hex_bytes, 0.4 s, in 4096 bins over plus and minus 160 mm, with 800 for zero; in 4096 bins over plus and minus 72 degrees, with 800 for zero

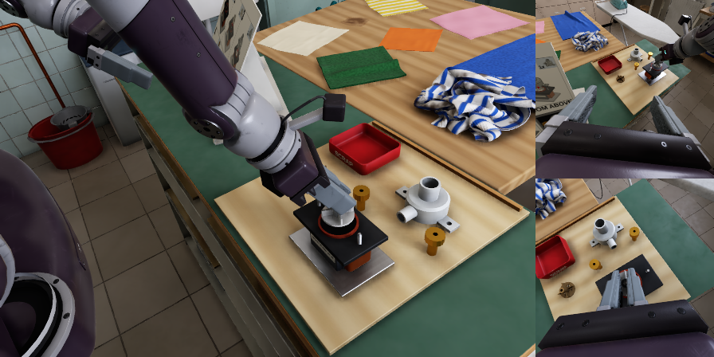R 49 389 394, 59 81 8, 15 -1 -99, 14. L -214 246 604, 82 56 -14, -23 8 -97, 94. Base. Camera 1393, -9 65 76, 99 14 0

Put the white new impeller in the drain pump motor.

7F3807818800800800FFE8018047FE800800800000800800800
